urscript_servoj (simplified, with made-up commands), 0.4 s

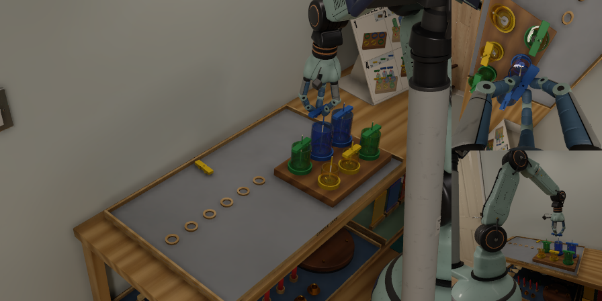R joints 24 12 106 5 54 -25, 400 -181 182, 1 0 -100, 100 -3 0, 17, tips 0 -21 147, 11 8 146, -13 8 147. Torso joints 246. Base. Camera -315 882 948, 57 -58 -58, -72 -70 -1
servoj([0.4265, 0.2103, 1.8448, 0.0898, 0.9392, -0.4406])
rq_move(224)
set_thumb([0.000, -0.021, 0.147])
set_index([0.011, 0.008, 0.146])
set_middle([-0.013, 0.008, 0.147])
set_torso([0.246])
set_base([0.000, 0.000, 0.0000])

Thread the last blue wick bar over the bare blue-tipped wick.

servoj([0.4552, 0.2115, 1.8495, 0.0837, 0.9338, -0.4947])
rq_move(251)
set_thumb([0.000, -0.016, 0.145])
set_index([0.011, 0.005, 0.145])
set_middle([-0.013, 0.006, 0.146])
set_base([0.000, 0.000, -0.0001])
